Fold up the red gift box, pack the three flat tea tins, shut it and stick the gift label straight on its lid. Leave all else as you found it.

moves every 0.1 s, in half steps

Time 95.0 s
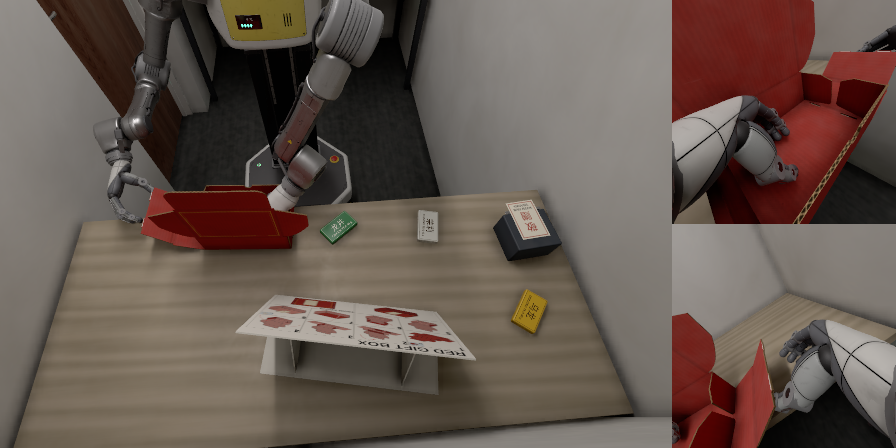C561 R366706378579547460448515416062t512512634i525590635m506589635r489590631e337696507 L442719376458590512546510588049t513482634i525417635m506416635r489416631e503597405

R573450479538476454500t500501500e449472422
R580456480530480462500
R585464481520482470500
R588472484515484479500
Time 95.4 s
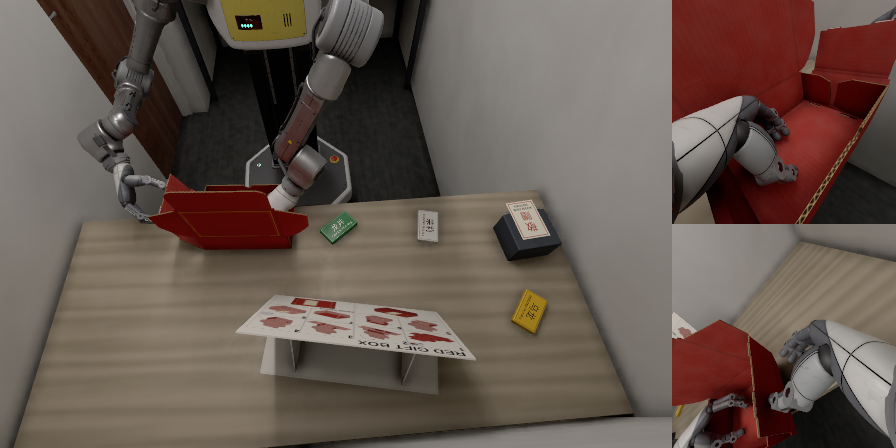C561 R383696375594528482471546416061t512513634i525590635m506589635r489590631e331692491 L442719376458590512546510588049t513482634i525417635m506416635r489416631e503597405

R590480487513496495500
R589486492511510511500
R575492498505530535500
R552496500500546552500
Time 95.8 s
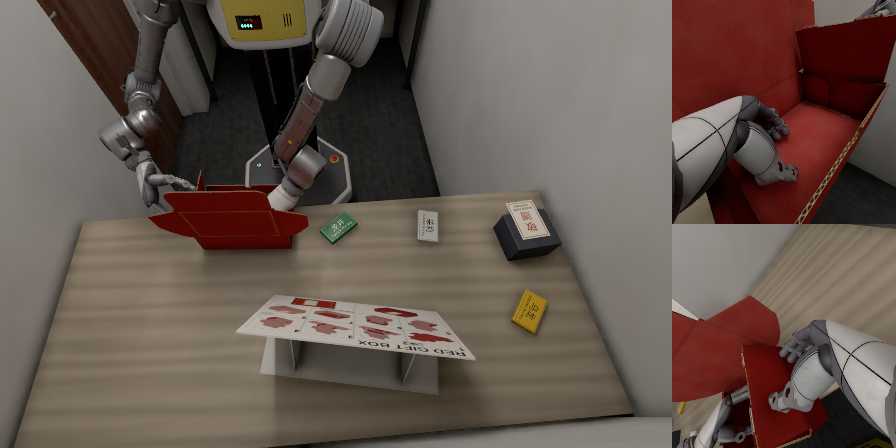C561 R400694373591537479462550422061t512513634i525590635m506589635r489590631e341697483 L442719376458590512546510588049t513482634i525417635m506416635r489416631e503597405

R539502501504550559500
R535518496519548557500
R528532489528536547500 Lr500502500
R518540482530520536500t500499500
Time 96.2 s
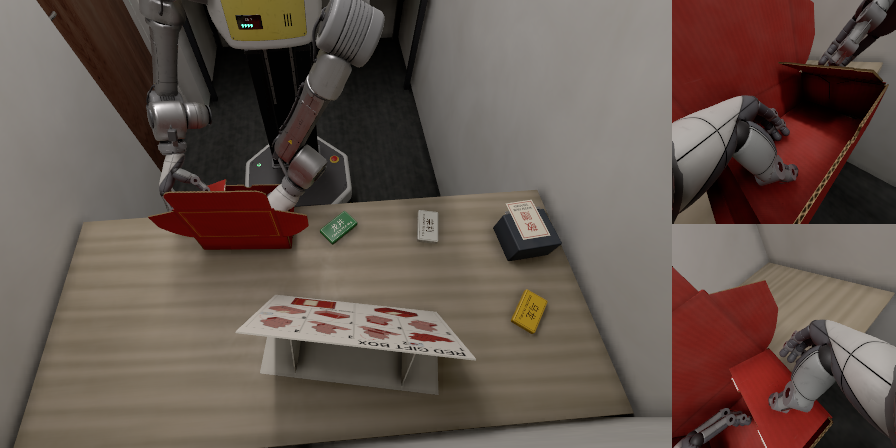C561 R405697372559570460423534445061t512512634i525590635m506589635r489590631e359703470 L442719376458590512546510588048t513481634i525417635m506416635r489415631e503597405

R510542477528504525500
R504536472525494518500t500501500
R504530479525498520500t501504500i500497500m500498500r500497500
R508522493527512530500t501511500i500494500m500497500
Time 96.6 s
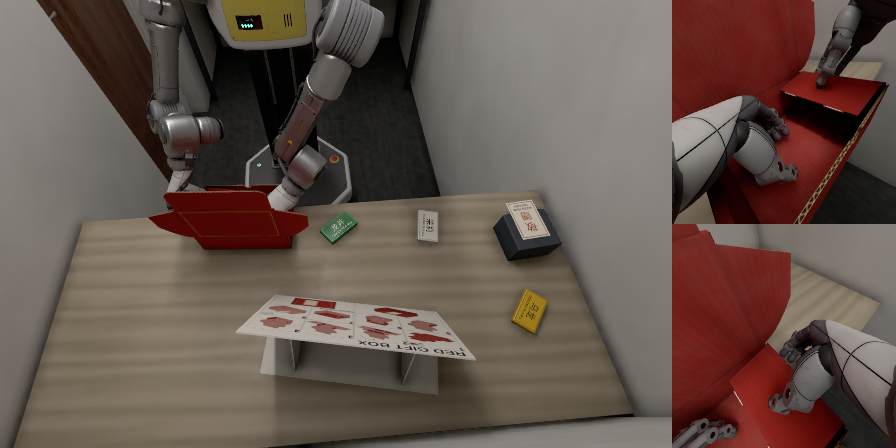C561 R406705368547585474418531452063t512510634i525589635m506589635r489590631e363700457 L442719376458590512546510588049t513482634i525417635m506416635r489415631e503597405

R512508493519518531500t502523497i499488499m500494499r500495500e594504460
R509504496512514523500t501523497i499489499m500494499r500495500e678532514
R504514509511512517500t501515498i500491499m500494499e676528534
R503518514510510515500t499503500i501493500m500496500r500494500e599510520
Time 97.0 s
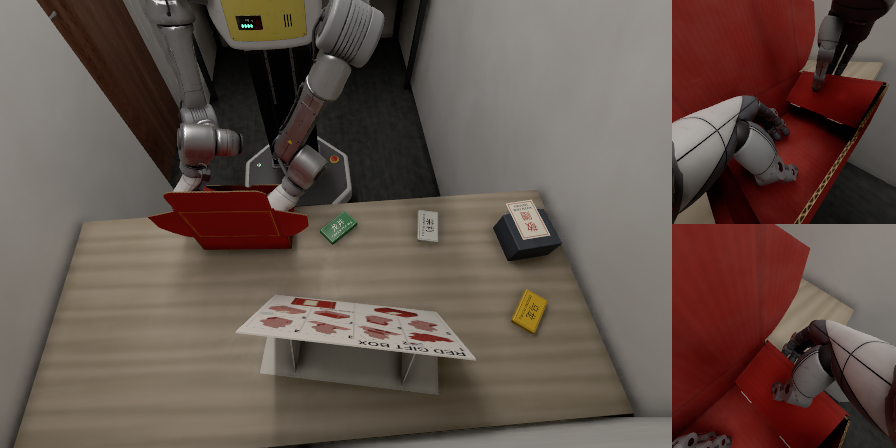C561 R407707368529594481409521465037t515529632i524583635m506582634r489584631e391703456 L442719376457590512546510588049t513481634i525417635m506416635r489415631e503597405

R501514508507510512500t498497501i500494500m500497501r500492500e538500502
R502514504507510512500t498497501i500496500r500495500e527496498
R502518506510512513500t500501500i500499500m500501500r500501500e543494500 Lt500502501
R502522506510516515500t501506499m500500499r500504500e557494503
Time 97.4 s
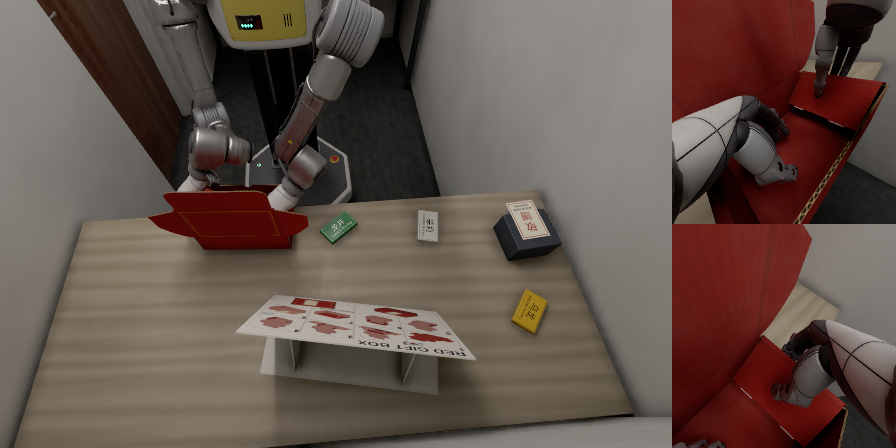C561 R407709370519597484405514473038t515526633i525581635m506579635r489578631e400702456 L442719376458590512546510588049t513481634i525417635m506416635r489416631e503597405

R500524504510512515500m500499499r500502500e544496502
R496522502510504513500t499495501m500500501r500498500e523496499
R492518501508498510500m500497501r500496500e508498499 Lt499503501
R489516500507498506500t500503500i499496499m501500500r500496500e502498499 Lr499502500
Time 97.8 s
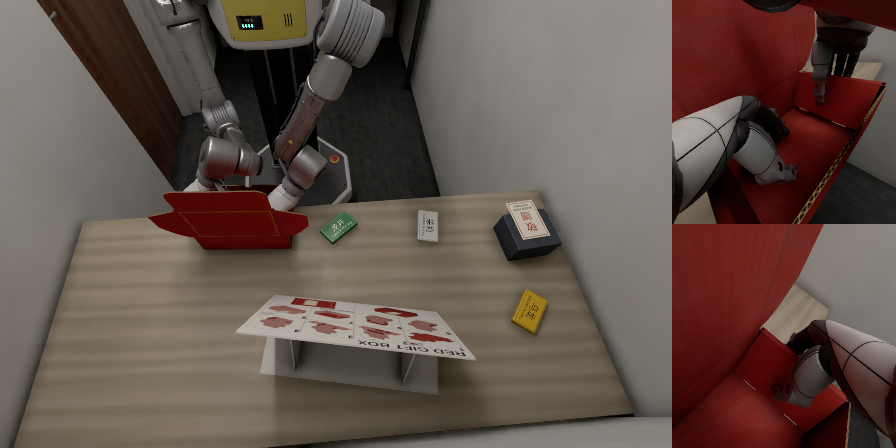C561 R406713371510599491403507478040t514523634i525581635m506579635r489578631e406701456 L442719376457590512546510588048t513481634i525417635m506416635r489416631e503597405

R489512500507496501500t501508499m500500499
R489508500506492498500t501509499m500501500
R488506498504482498500t500507499i500498500r500499500e465506499
R488504498504472498500t500507499i500498500m500499500r500499500e449510501
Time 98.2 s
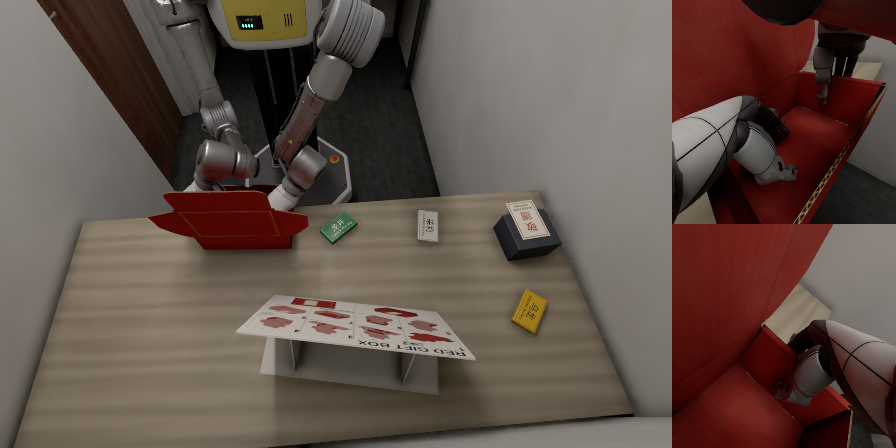C561 R405715371510599495404508472034t515528634i524577634m506579635r489576631e403702456 L442719376457590512546511588048t513481634i525417635m506416635r489416631e503597405

R491498499504476494500t500508498i500497500m500498499r500498500
R491494499504488490500t501510498i500497500m500497499 Lt499503500
R491492499504498490500t501511498i500497500m500497500e507496497
R491492499503500490500t501512497i500497499r500499500e517496495 Lt499504500
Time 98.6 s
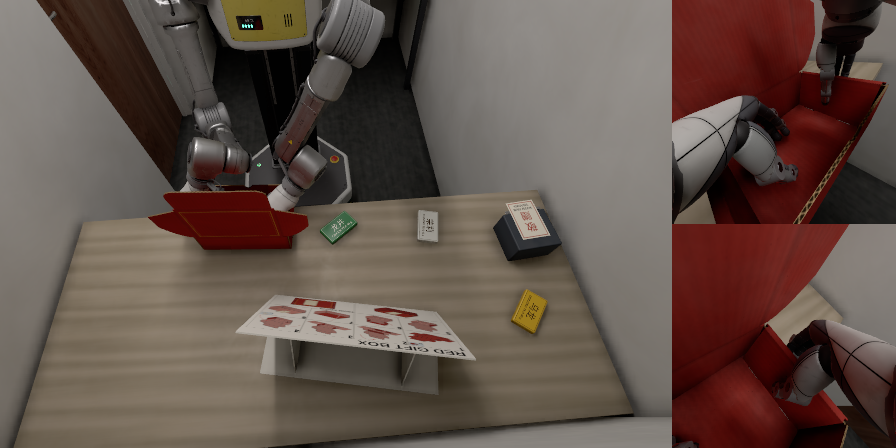C561 R404714371516599500409515462030t515528634i524573634m506576634r489574631e400702455 L442719376457590511546511588049t513482634i525417635m506416635r489416631e503597405

R493494499502500495500t501514497i500496499m500497500r500498500e514498497
R493496499501500497500t501515496i500496499r500498500
Rt501516496i500496500m500497500 Lt499503501
Rt501518495i500495499m500497499r500498500 Lr500501500
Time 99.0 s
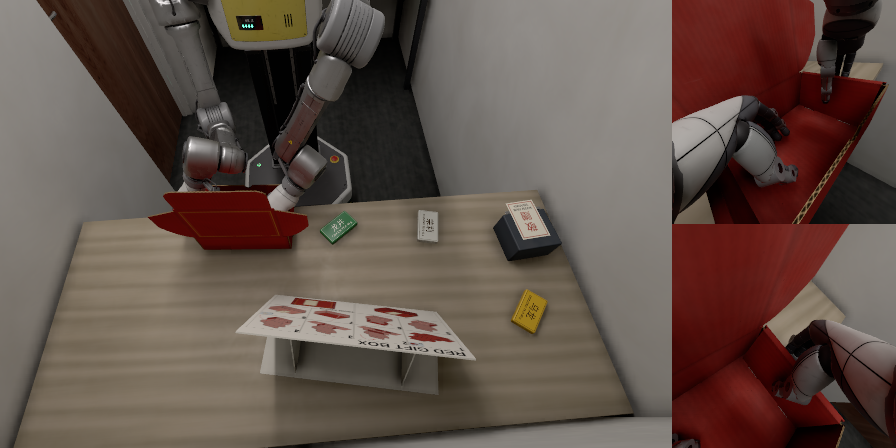C561 R404714371519598501409518462026t515530634i524570634m506573634r489572631e402702455 L442719376457590511546511588049t513482633i525417635m506416635r489416631e503597405

Rt502520495m500497499
Rt502521494i499494498m500497499r500498500 Lt499502502
Rt502522494i499493499
Rt502522493i499492498
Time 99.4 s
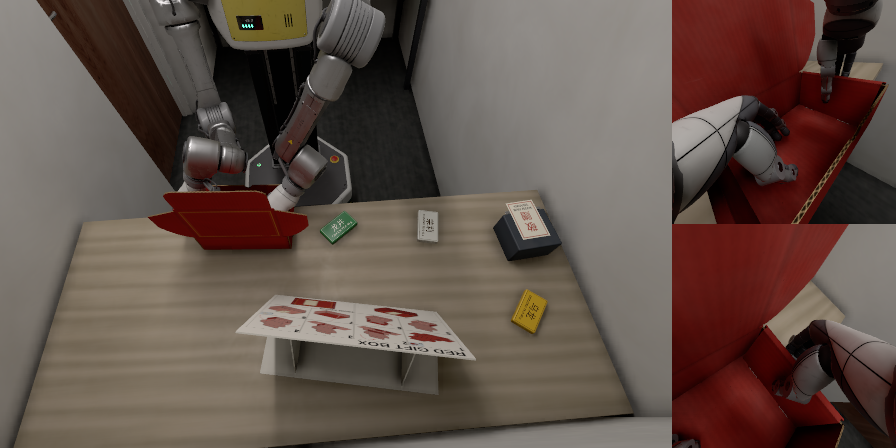C561 R404714371519598501409518462023t515531634i524570634m506569633r489570631e402702455 L442719376457590511546511588048t513481634i525417635m506416635r489416631e503597405

R493500499t502523493m500499500
R493500499500500496500t502524492i499491497 Lt499504501r499500500
R493500499503500490500t502525491i499490497m500499500e512496497
R490500497506500487500t502526491e521494494 Lt499505501
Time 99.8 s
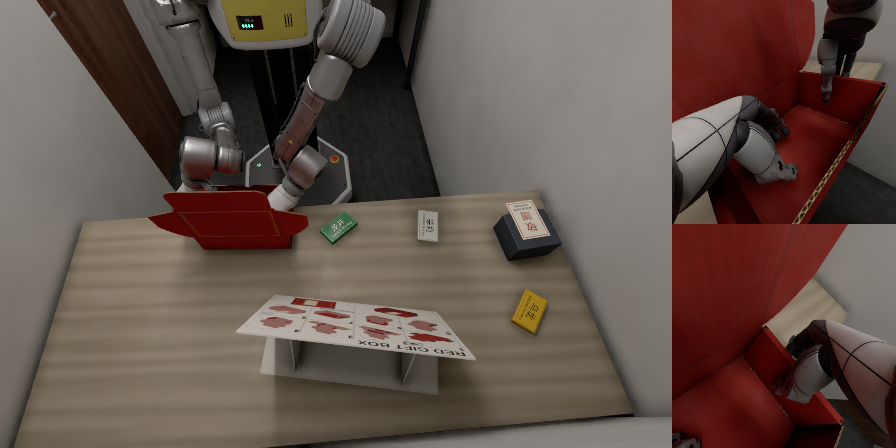C561 R404714371522598502410521463022t515531634i524570634m506568633r489570631e403702455 L442719376457590512546510588048t513481634i525417635m506416635r488417631e503597405

R490500497506500487500t503528490i499487496m500497499r500499500e521492494 Lt499505500
R492500497503500492500t503529489r500498500e513494495 Lr500499500
R493500499t503531488i499486496m500497499
Rt503531488 L499524503t499505501r500499501
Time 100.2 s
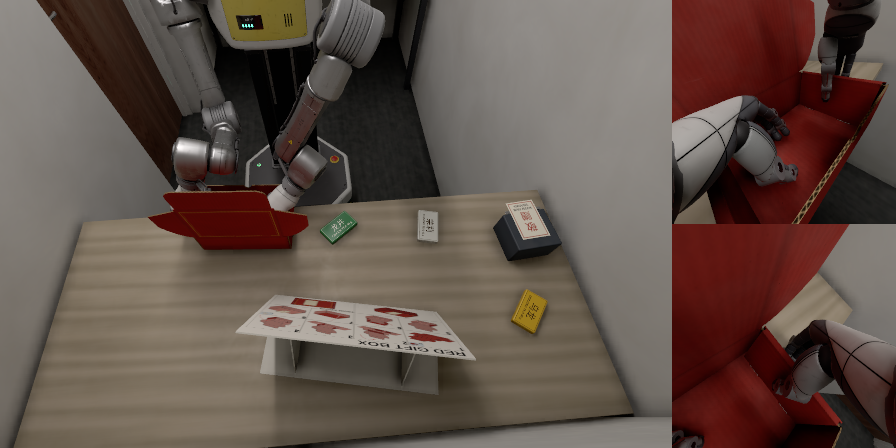C561 R404713371527596504411527464019t515532634i524570634m506565632r489568631e406700454 L442719376457590511546511588048t513481634i525417635m506416635r488417631e503597405

Rt503532488i499485496
Rt502527491i499488497 Lr500498501
Rt501510497i500495499
Rt500499500i500500499m500501500
Ri500501500r500501500
Rt500500499m500502500r500502500
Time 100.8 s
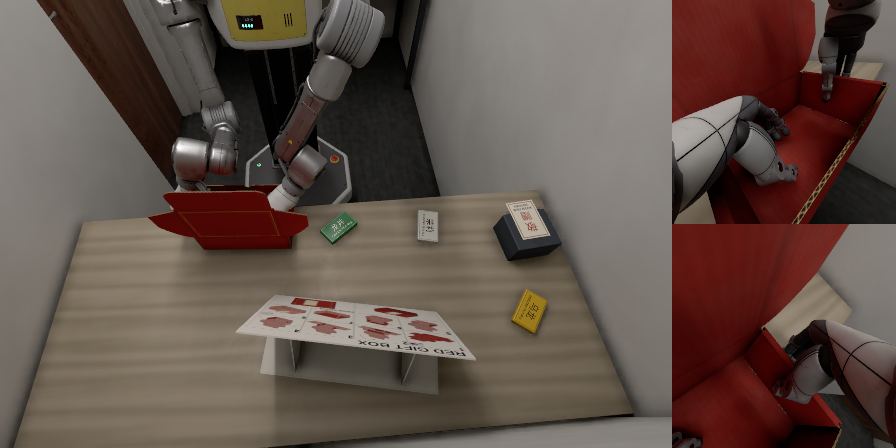C561 R404714371527596504411527464023t515528635i524570634m506566632r489568631e406700454 L442719376457590511546511588049t513481634i525417635m506416635r489417631e503597405

Rt500501499i500502500r500502500 Lt499505501r500497501
R497500499499498503500i500501500
R504506500491498525500t500503500i500499500e466512512
R512514504480500547500t500502500i501502501m500505503r500501500e444518521
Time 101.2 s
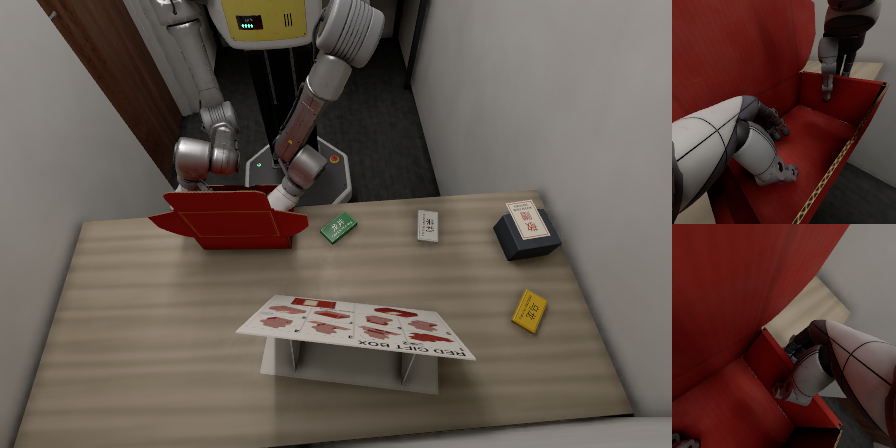C561 R403713371525597503410525463026t515527634i524572634m506567632r489570631e404701455 L442719376457590511546511588049t513481634i525417635m506416635r489417631e503597405

R508514503i501499501m500503503e461514516 Lr500497501
R498506501498500501500t501509498i500499500m500503502r500498500e489502500
R493498499507500484500t503525493i499490497m500496499e499496492 Lr500497500
R492494497507500484500t505541484i498482493m500491496 Lt499506501r500497500
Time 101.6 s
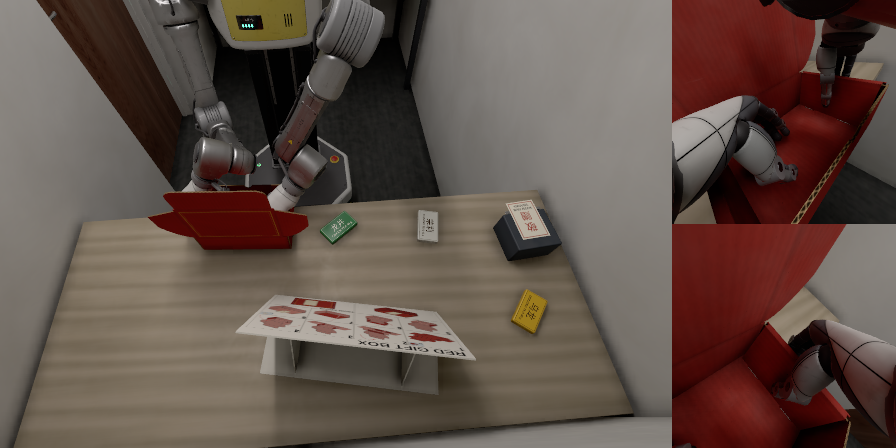C561 R404715371510599497408508462027t515527634i525571635m506570635r489569631e399703456 L442719376457590511546511588048t513481634i525417635m506416635r489416632e503597405

R492492497506500487500t506546479i498478492m500489496
R490490497504500490500t505543479m500493497e514496492
Rt505541479i497475490m500493497r500498500e516496496
Rt503536482i496475490m499492497r500497500 Lr499499500
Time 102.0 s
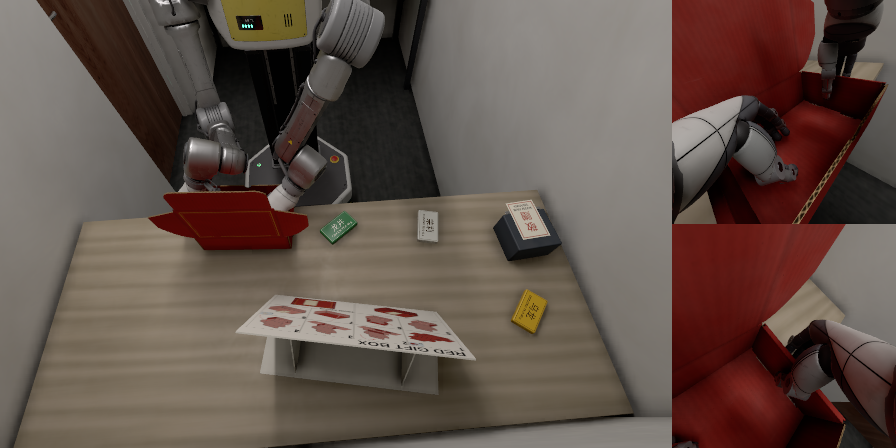C561 R404714371519598501409518463006t518543631i525568634m506562632r489568631e401702455 L442719376457590512546510588048t513481634i525417635m506416635r489414631e503597405

Rt502530485i497475490m499491497r500496500
Rt502531485i498475490
Rt502532483i498475489m500491496r500497500 Lr499500501
Rt502533482 Lt499507501
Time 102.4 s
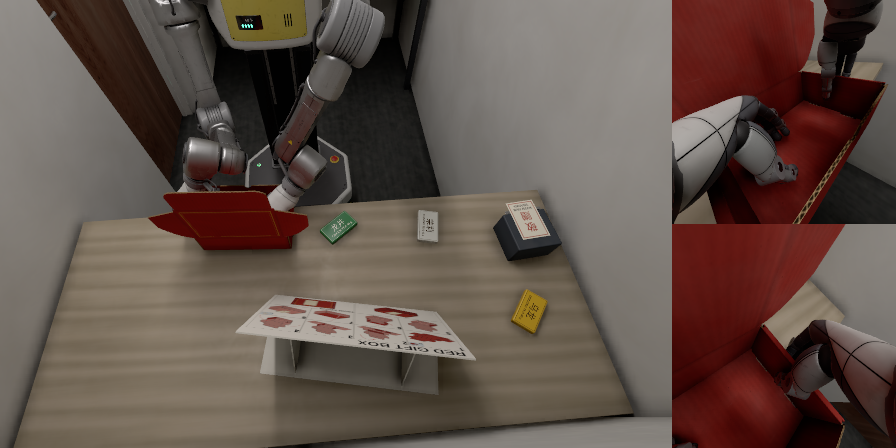C561 R404714371518598501409517463004t517542632i521565634m506560632r489564631e402702455 L442719376457590512546510588048t513481634i525417635m506416635r489414631e503597405

Rt501528487i500480492m500493497
R499496498498498501500t500511496i501493498m500497499r500501500
R501496497497498503500t500499500i501501500m500501500e490500496 Lr499500500
R502492495493498503500i501501500r500502500e482502499 Lr500501500
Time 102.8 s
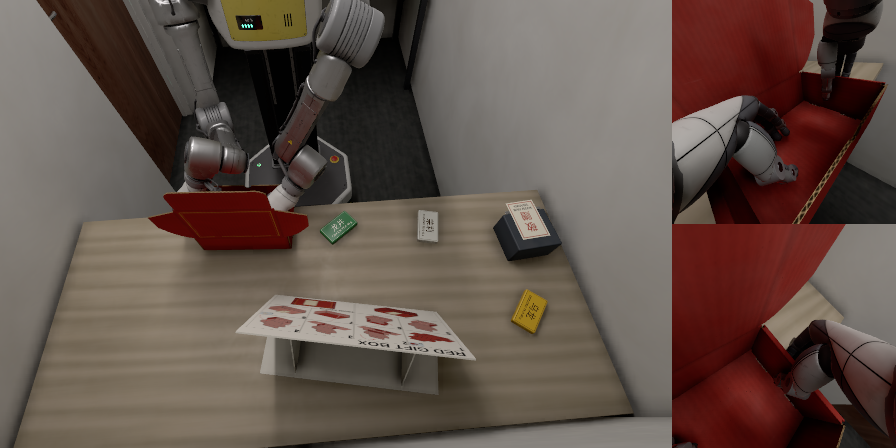C561 R404714371516599499409515462008t517540633i521567634m506561633r489563631e401702455 L442719376457590511546511588049t513482634i525417635m506416635r488415632e503597405

R504488494487498501500t500501500i500499500m500500499r500501500e480506504
R506486493483496500500i500499500e485506510 Lt499506501
R506488493483496500500t500500499i500500499m500502500r500503500e489508515
R502486495484492487500t499494499i500504499m500506500r500507500 L500524504497500503500
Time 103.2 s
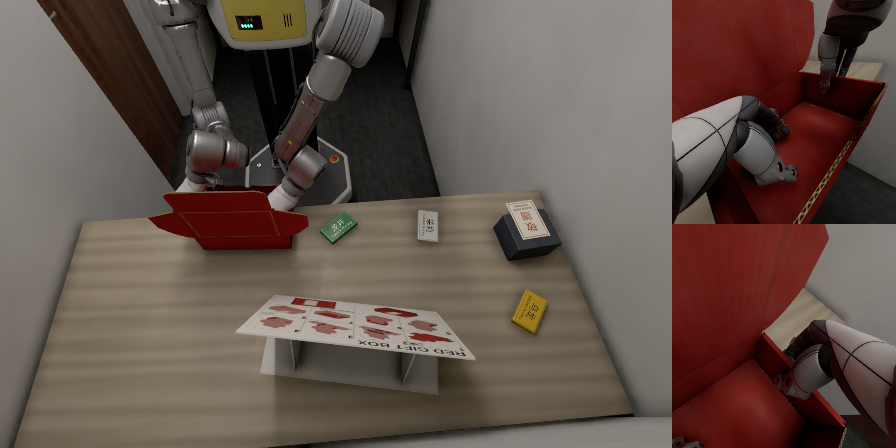C561 R404711369517598488410510458010t517540632i521570635m506563633r489566631e397703457 L442719376457590511546511588049t513482634i525417635m506416635r488415631e503597405

R498486496485486474500t499493500i501502499m500505501r500504500
R495486498485482467500t499492501i502505500m500507501r500505500
R493486499486482465500t499493502i502506501m500506502r500505500e471510525
R488488498488482455500t498492501i503510500m501508501r500508500e438508519
